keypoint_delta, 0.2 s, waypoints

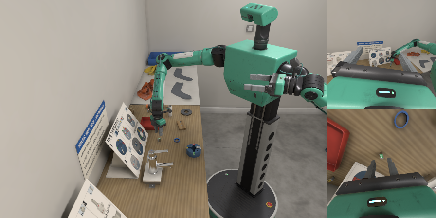R -70 975 1339, 0 100 0, 62 0 -78, 35. L 322 408 876, -88 7 46, 46 7 88, 110. Base. Camera 1899, -2 51 86, 100 4 0

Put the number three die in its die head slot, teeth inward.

R499509500500500500502500501 L500500500501500500501500500 B500500500
